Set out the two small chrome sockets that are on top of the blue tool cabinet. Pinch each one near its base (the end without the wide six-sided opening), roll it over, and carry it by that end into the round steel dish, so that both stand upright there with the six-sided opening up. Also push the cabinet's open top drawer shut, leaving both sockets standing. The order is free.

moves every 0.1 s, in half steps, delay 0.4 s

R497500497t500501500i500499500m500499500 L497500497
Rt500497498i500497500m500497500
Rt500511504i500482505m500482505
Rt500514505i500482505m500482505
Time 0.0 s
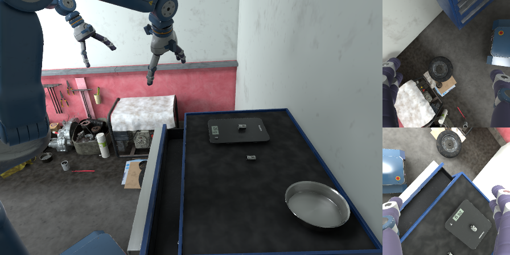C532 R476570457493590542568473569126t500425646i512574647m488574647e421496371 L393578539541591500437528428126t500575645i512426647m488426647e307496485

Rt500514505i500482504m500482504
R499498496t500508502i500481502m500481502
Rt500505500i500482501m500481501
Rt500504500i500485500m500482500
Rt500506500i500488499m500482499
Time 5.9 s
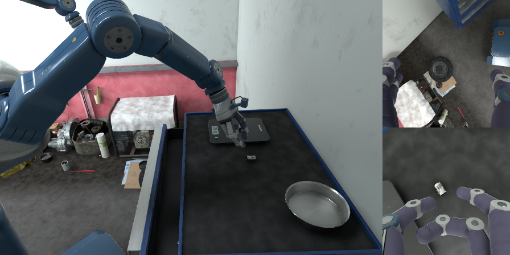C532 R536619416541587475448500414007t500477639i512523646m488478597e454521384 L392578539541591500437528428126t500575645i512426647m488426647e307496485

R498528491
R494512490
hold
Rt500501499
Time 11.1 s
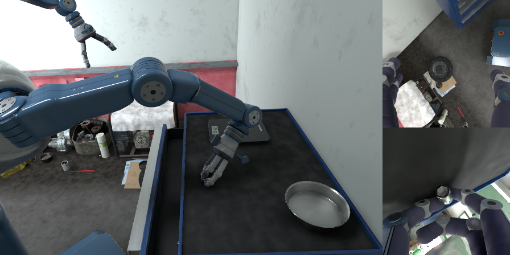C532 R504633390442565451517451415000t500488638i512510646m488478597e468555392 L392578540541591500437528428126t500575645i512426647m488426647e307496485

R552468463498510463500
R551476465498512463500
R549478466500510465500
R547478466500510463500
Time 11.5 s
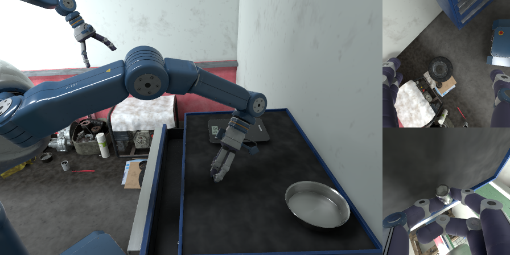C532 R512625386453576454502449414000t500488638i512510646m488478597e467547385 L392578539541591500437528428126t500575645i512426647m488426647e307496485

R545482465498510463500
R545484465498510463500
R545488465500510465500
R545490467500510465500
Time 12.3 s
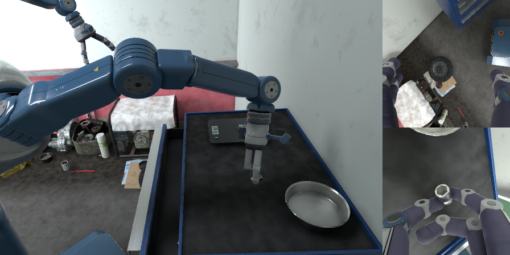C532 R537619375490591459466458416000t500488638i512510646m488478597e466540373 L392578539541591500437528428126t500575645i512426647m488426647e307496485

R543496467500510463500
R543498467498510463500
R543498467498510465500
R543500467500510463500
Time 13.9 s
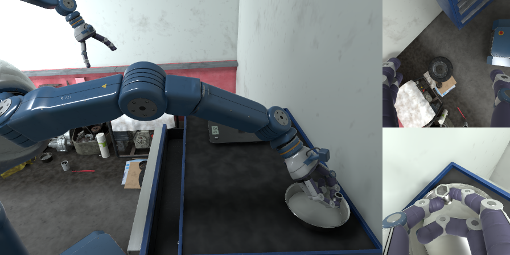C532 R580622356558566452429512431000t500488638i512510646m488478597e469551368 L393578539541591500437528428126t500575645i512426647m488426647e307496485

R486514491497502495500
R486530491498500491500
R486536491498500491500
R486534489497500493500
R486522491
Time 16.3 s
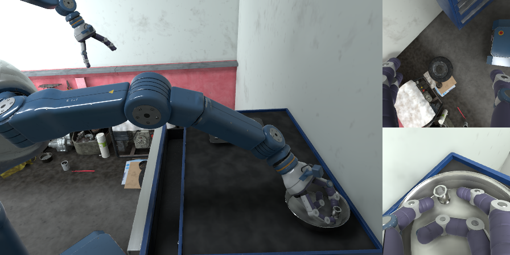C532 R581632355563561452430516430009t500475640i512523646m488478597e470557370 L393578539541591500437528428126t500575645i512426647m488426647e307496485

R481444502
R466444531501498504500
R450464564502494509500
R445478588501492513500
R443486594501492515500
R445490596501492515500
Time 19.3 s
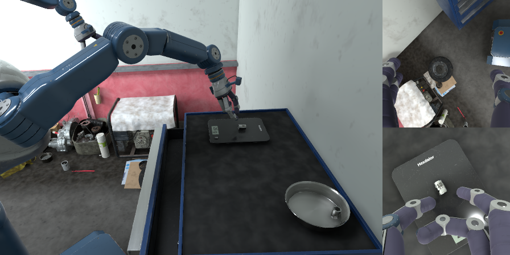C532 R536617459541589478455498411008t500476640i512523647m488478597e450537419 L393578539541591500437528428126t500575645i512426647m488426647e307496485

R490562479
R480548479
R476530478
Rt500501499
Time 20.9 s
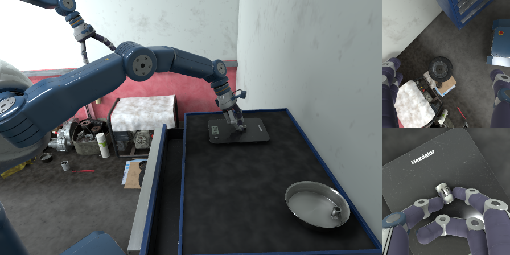C532 R541631459540589477454497411000t500488638i512516647m488478597e454550422 L392578539541591500437528428126t500575645i512426647m488426647e307496485

Rt500502497
Rt500501497
Rt500500498
hold
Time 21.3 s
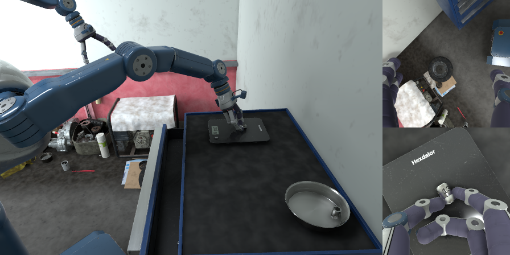C532 R541631459540589477454498411000t500490637i512516647m488478597e454550422 L392578539541591500437528428126t500575645i512426647m488426647e307496485

Rt500500501
Rt500500502
R473524475t500500503
Rt500500503
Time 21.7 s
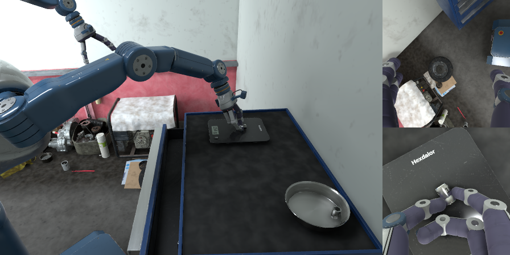C532 R541631459540589477454497411000t500491634i512515647m488478597e454550422 L392578539541591500437528428126t500575645i512426647m488426647e307496485

Rt500501503
Rt500501501
Rt500502499
Rt500501497
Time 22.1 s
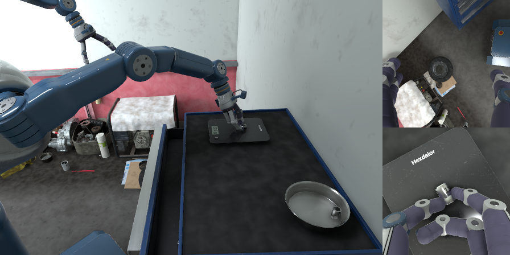C532 R541631459540589477454498411000t500490636i512514646m488478597e454550422 L392578539541591500437528428126t500575645i512426647m488426647e307496485

R470512470494494507500t500498498
R467488466493486511500t500497498
R464470453495482511500t500498498
R456472434496482509500t500500497i500496499
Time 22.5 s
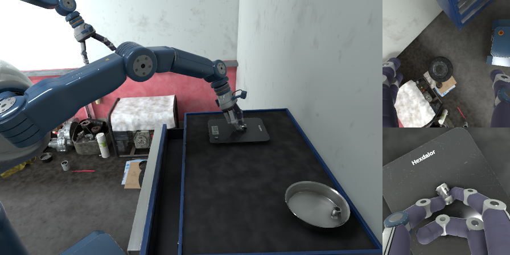C532 R541631459540589477454498411000t500490639i512514646m488478597e454550422 L392578539541591500437528428126t500575645i512426647m488426647e307496485

R440492414495482511500t500501500
R432502404492478515500t500501503
R434504403492474515500i500498500
R436504403492472515500t500500503
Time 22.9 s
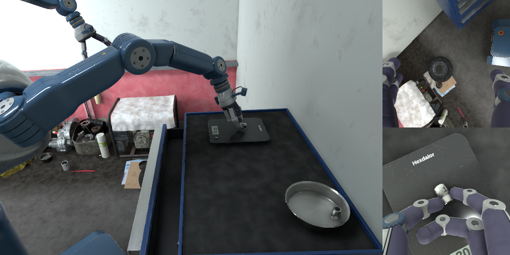C532 R540627457540589479460496408000t500488636i512513646m488478597e453542418 L393578540541591500437528428126t500575645i512426647m488426647e307496485

R435504401492472517500t500500502
R433502398492472519500
R433504398492472519500
R435506399490472518500
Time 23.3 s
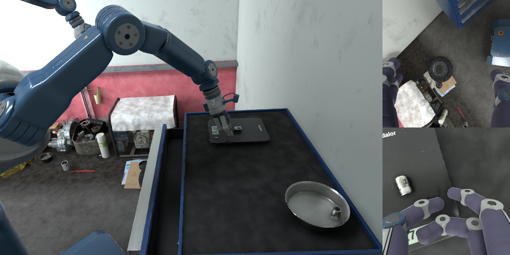C532 R526626439534592482479489403000t500488637i512510645m488478597e451525403 L392578539541591500437528428126t500575645i512426647m488426647e307496485

R443510409487474522500
R467520439482486527500
R487526468475494529500
R496520489472500531500
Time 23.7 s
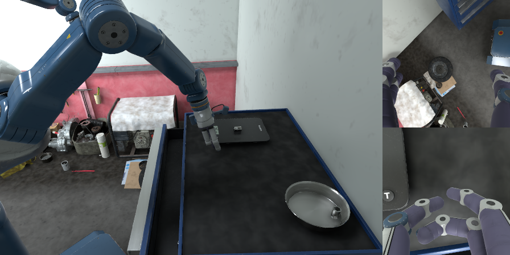C532 R512628420526595486502484401000t500488639i512509645m488478597e452518379 L392578540541591500437528428126t500575645i512426647m488426647e307496485

R497508497474500531500
R497502495475500529500
R498500491475502529500
R496500491475502529500
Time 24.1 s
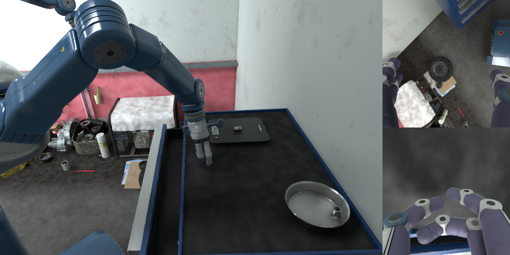C532 R504632408512597478519476405000t500488639i512509645m488478597e455522370 L392578539541591500437528428126t500575645i512426647m488426647e307496485

R497500495475502529500
R497502495474500531500
R497502493474500531500
R496502493475500529500
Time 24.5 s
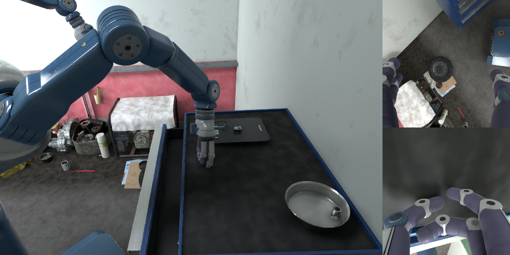C532 R504634409494592462525465410000t500488639i512509645m488478597e458527388 L393578540541591500437528428126t500575645i512426647m488426647e307496485

R494500492477502528500
R490500489480502524500t500500499
R486502489486500517500t500500498i500499500
Rt500498498
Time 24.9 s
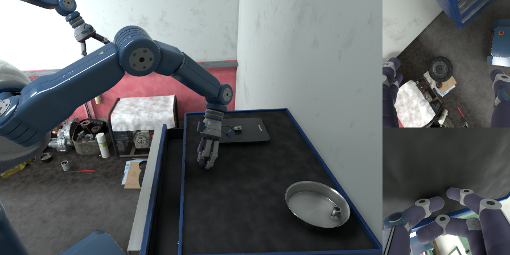C532 R504634408472579445535455418000t500488639i512509645m488478597e461539401 L393578540541591500437528428126t500575645i512426647m488426647e307496485

R487502487495500503500t500497498
Rt500497498i500498500
Rt500498498i500496499
R490496483499502498500t500500499
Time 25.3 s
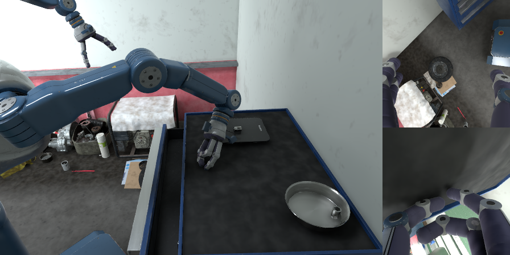C532 R503634408460565436543452424000t500490638i512509645m488478597e463553408 L393578539541591500437528428126t500575645i512426647m488426647e307496485

R503476480502504490500t500502500
R517458471505506479500t500503502
R533450463509508471500t500501504
R543456455512510466500t500499504
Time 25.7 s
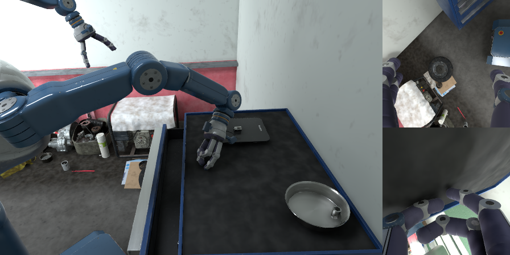C532 R503634408459564435543451424000t500489635i512508646m488478597e463554409 L392578539541591500437528428126t500575645i512426647m488426647e307496485

R553464451513510464500t500498503
R555470449511510463500
R557474450511510461500
R553478451513510464500
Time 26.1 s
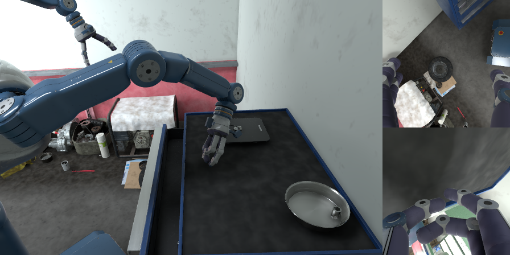C532 R509628405466572440534449421000t500490636i512505645m488478597e463545402 L393578540541591500437528428126t500575645i512426647m488426647e307496485

R553482451513510462500
R550484452513510464500
R548486454513510464500
R548488454511510463500
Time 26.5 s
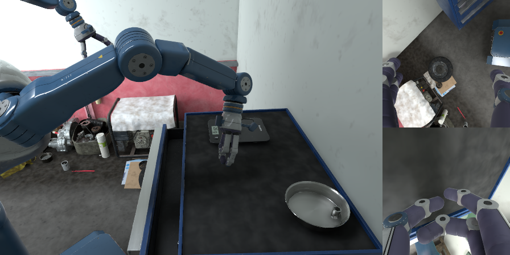C532 R521622397482584449515451414000t500488639i512505645m488478597e463537389 L393578539541591500437528428126t500575645i512426647m488426647e307496485

R548492454511510461500
R546492453513510464500
R546494453513510464500
R546496451513512464500
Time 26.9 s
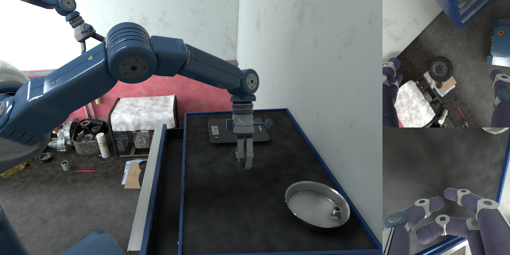C532 R532620389499590457499457410000t500488639i512505645m488478597e462533376 L392578539541591500437528428126t500575645i512426647m488426647e307496485

R544498453513512464500
R544498451513510464500
R544500451511510463500
R544502453511510463500
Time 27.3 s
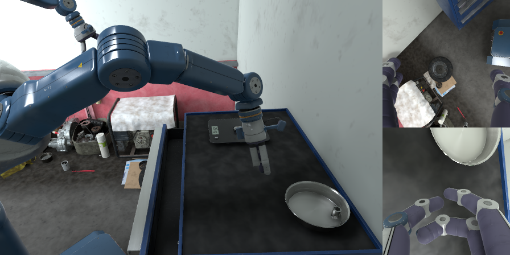C532 R545619381523591465481470407000t500488639i512505645m488478597e461533364 L392578539541591500437528428126t500575645i512426647m488426647e307496485

R544504453513510464500
R544504453513510464500
R544506453513510464500
R539506456510510465500
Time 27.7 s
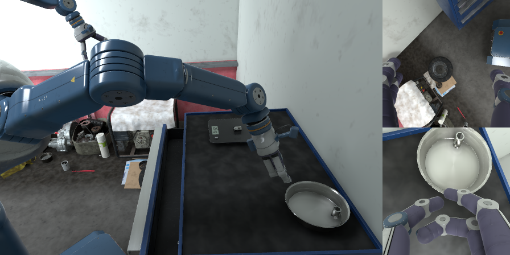C532 R556619374541586471469483406000t500488639i512505645m488478597e461537353 L393578539541591500437528428126t500575645i512426647m488426647e307496485

R529504462509508471500
R517500473506504481500
R502498482502502490500
hold
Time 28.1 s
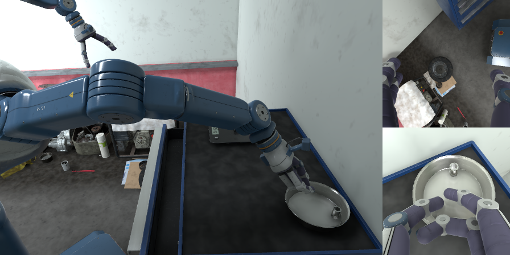C532 R567621366560576474460501408000t500488639i512505645m488478597e461543347 L393578539541591500437528428126t500575645i512426647m488426647e307496485

hold
hold
R488494489
Rt500497500i500505502
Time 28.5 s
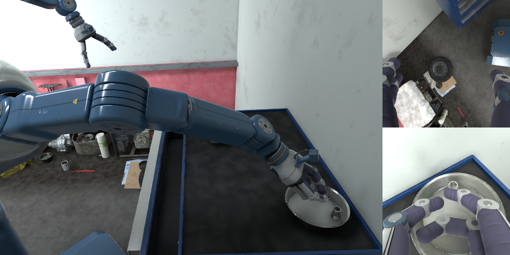C532 R576622360572565476457514411000t500488639i512505645m488478597e462547346 L393578539541591500437528428126t500575645i512426647m488426647e307496485

Rt500488501i500510501
hold
Ri500510500
Ri500511501
hold
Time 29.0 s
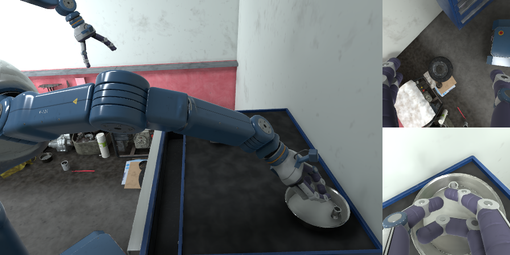C532 R576622361572565476458514410000t500486639i512507646m488478597e462547346 L393578539541591500437528428126t500575645i512426647m488426647e307496485

hold
hold
hold
hold
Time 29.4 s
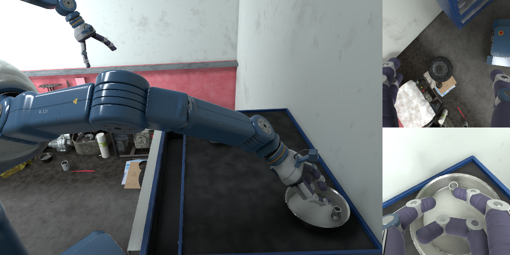C532 R576622361572565476458514410005t500476640i512518646m488478597e462547346 L393578539541591500437528428126t500575645i512426647m488426647e307496485

hold
hold
R488494489500502500500
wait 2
R476494513499500504500
R464492539500500508500
R452492565499500514500
R446492582498500516500
R444492592500500518500
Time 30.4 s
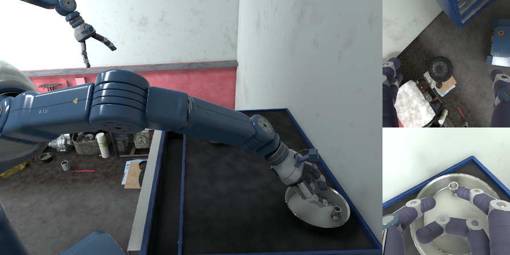C532 R576622361572565476457514411007t500476640i512523647m488478597e462547346 L393578539541591500437528428126t500575645i512426647m488426647e307496485

R444492592500500518500
R444492590500500518500
R444492590500500518500
R447492588500498516500
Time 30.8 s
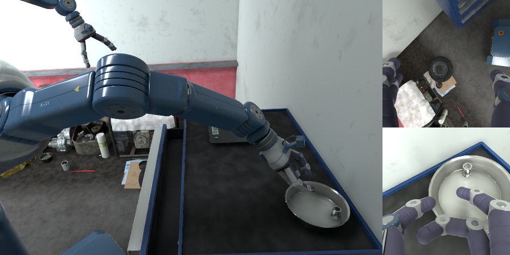C532 R569621375567570476457510410007t500476640i512523647m488478597e463541353 L393578539541591500437528428126t500575645i512426647m488426647e307496485

R446492590500498516500
R446492590500500516500
R448492593502500519500
R450492593502498517500
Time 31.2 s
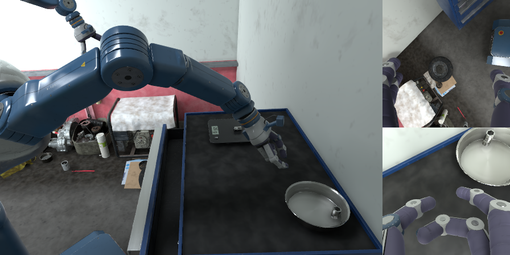C532 R559620396558578476456505410007t500476640i512523647m488478597e462532370 L393578539541591500437528428126t500575645i512426647m488426647e307496485

R448492593502498517500
R448492593500500516500
R448490593500500516500
R448492591500500516500
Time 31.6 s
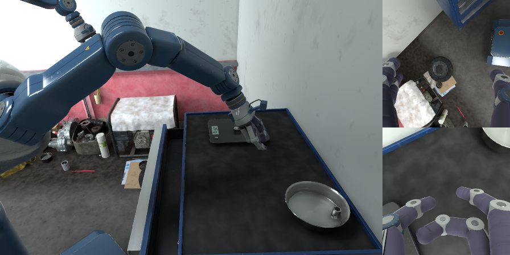C532 R549619416549584476457500410007t500476640i512523647m488478597e459528387 L393578539541591500437528428126t500575645i512426647m488426647e307495485

R449494587502500517500
R456500566500500516500
R463502543499498512500
R476504517
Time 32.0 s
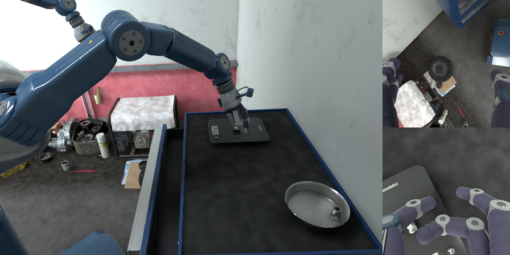C532 R539618437539589477458495409007t500476640i512523647m488478597e454529404 L393578539541591500437528428126t500575645i512426647m488426647e307496485

R482506496499500504500
hold
hold
hold
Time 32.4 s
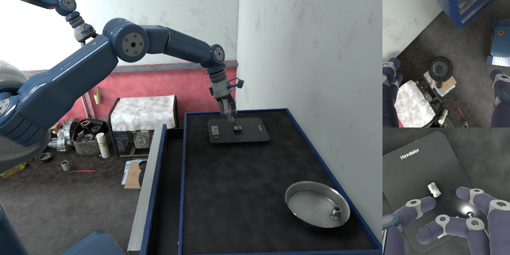C532 R532617454530593477460490409007t500476640i512523647m488478597e451534416 L393578540541591500437528428126t500575645i512426647m488426647e307496485

hold
hold
R489506487
hold
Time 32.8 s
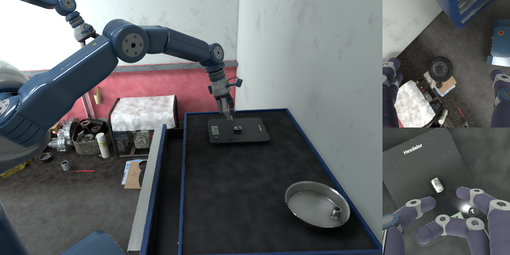C532 R531617455529593478460490409007t500476640i512523647m488478597e451535417 L392578539541591500437528428126t500575645i512426647m488426647e307496485

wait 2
R493532486
R499554485497500503500
R502570484497500505500
R498570483497502505500
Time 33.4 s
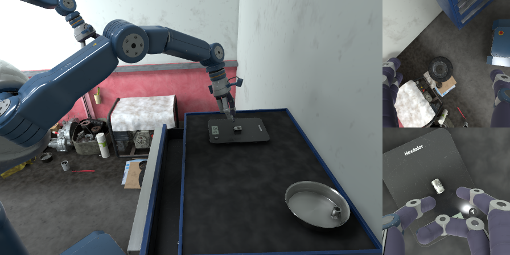C532 R532617455529593478460491409007t500476640i512523647m488478597e451535417 L393578539541591500437528428126t500575645i512426647m488426647e307496485

R490560481
R482544481495500503500
R476528480
Rt500500498
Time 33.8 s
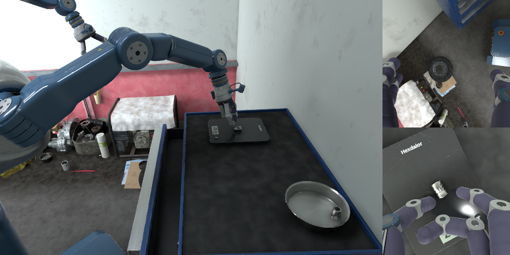C532 R534624455528593477460490409007t500476640i512523647m488478597e453542418 L392578539541591500437528428126t500575645i512426647m488426647e307496485

R474524478t500497498
Rt500496498
Rt500496498
Rt500499497
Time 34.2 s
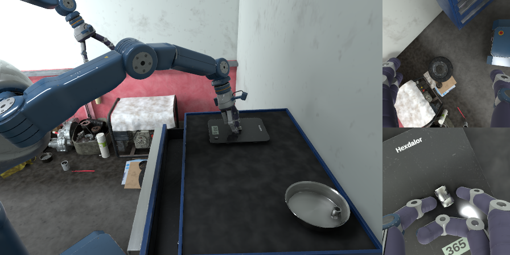C532 R536630455529593477459490409006t500478639i512523647m488478597e455548419 L392578539541591500437528428126t500575645i512426647m488426647e307495485

Rt500503498
R470520479t500503502
R470520479
Rt500500503
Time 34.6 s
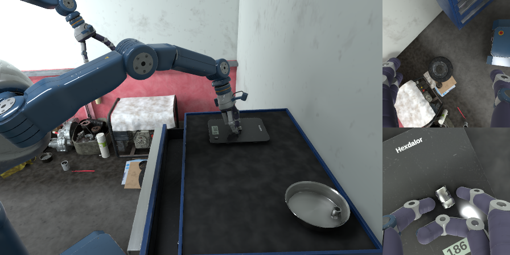C532 R537631456529593477459491409008t500476637i512523647m488478597e455548419 L393578539541591500437528428126t500575645i512426647m488426647e307496485

Rt500500502
Rt500501502
Rt500502501
Rt500500501i500488499
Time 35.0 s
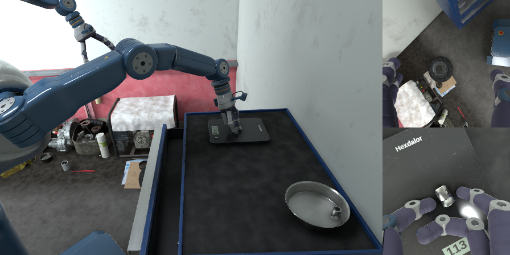C532 R536631456529593477459490409006t500477637i512523647m488478597e455548419 L393578539541591500437528428126t500575645i512426647m488426647e307496485

Rt500514499i500487498
Rt500515498i500487497
Ri500487496
Rt500507498i500487495
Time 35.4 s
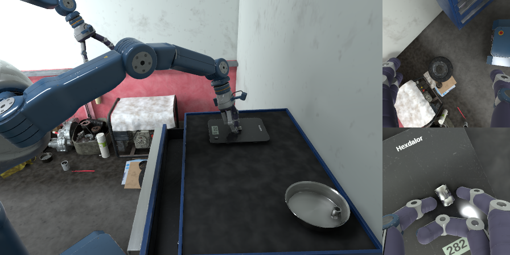C532 R536631456529593478459491409005t500478639i512523647m488478597e455547419 L392578539541591500437528428126t500575645i512426647m488426647e307496485

Ri500486494
Rt500506498i500487495
hold
hold
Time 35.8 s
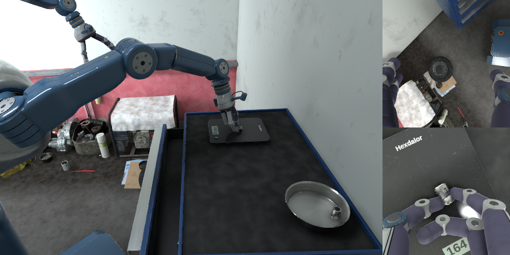C532 R536631456529593477459491409000t500489638i512512645m488478597e455547419 L393578539541591500437528428126t500575645i512426647m488426647e307496485

hold
R470498470494492509500
R466476459493484513500
R461470440495482511500
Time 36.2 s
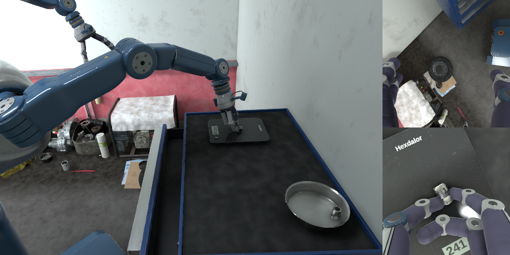C532 R536631456529593477459490409000t500489639i512511645m488478597e455547419 L392578539541591500437528428126t500575645i512426647m488426647e307496485

R445486417495480511500
R432500402492478515500
R433504398492474517500
R441504402492472517500
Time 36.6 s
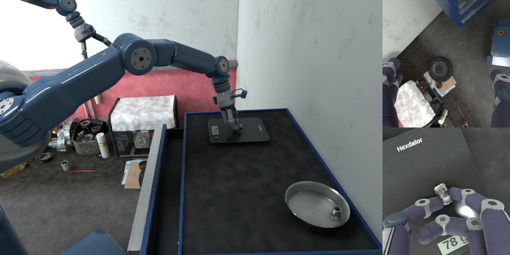C532 R535627454528594478465489407000t500488639i512511645m488478597e454542417 L393578540541591500437528428126t500575645i512426647m488426647e307496485

R442504404490470518500
R441504402490470518500
R441504400490472518500
R446508407489474520500
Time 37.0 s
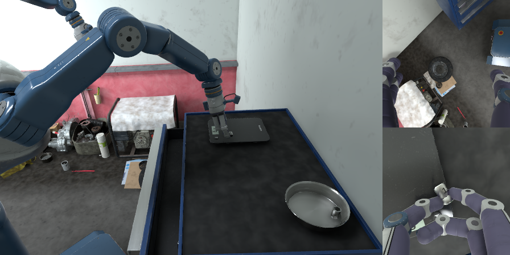C532 R523626437522595479482483403000t500488639i512511645m488478597e452526403 L392578539541591500437528428126t500575645i512426647m488426647e307496485

R453512419486478524500
R471520446480486526500
R491524475475496527500
R499518494473500529500
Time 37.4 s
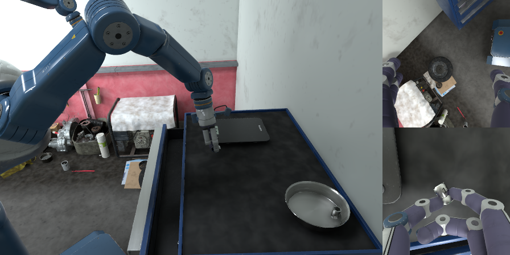C532 R510628419515596478507477403000t500488639i512511645m488478597e453520383 L393578540541591500437528428126t500575645i512426647m488426647e307496485

R498508500475502529500
R495504495475502529500
R496502491477500529500
R496502491477500529500
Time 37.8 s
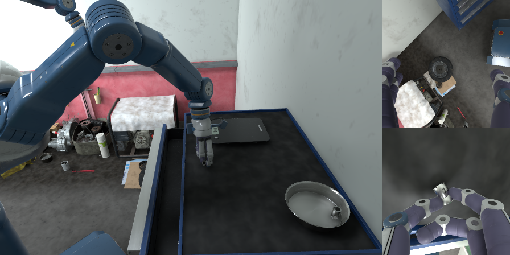C532 R504632408501595468522469408000t500488639i512511645m488478597e456523380 L392578539541591500437528428126t500575645i512426647m488426647e307496485

R496504493475502529500
R495504495475502527500
R493502494477500528500
R490502489480500524500
